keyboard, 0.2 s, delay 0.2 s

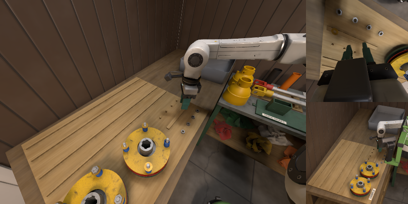R 146 377 377, 0 100 -1, -7 -1 -100, 32. Base. Camera 1301, 0 70 72, 100 0 0

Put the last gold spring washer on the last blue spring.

> d14 f18 w24
